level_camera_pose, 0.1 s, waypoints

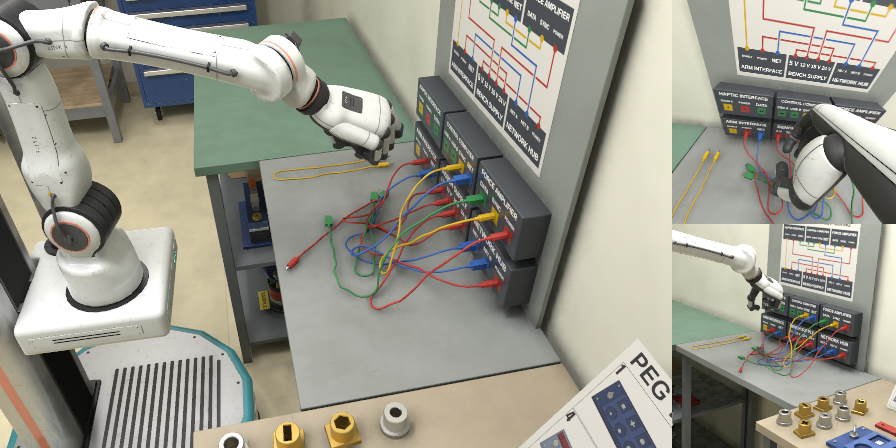R 41 583 980, 7 90 44, 100 -3 -8, 8, tips 24 46 155, 25 88 157, 9 62 106, -14 57 94, -30 56 84. Base. Camera 775, -2 62 78, 100 3 0
R510646495507590544600497492008t500500500i500500500m500500500r500500500l500500500 B500500500

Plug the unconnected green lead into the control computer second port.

R515661508508589545600495492008m500500498
